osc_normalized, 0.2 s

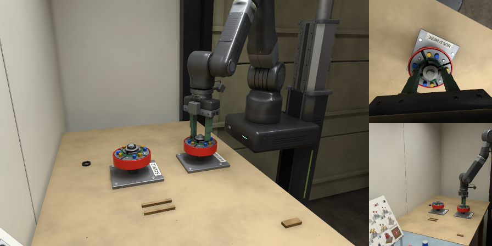R 393 148 99, 0 0 -100, -48 87 0, 48. Base. Camera 691 882 395, -30 -90 -31, -95 31 1

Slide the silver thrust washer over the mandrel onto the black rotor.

[-0.002, 0.001, 0.000, 0.000, 0.000, 0.000, 0.13, 0.000, 0.000, 0.000]
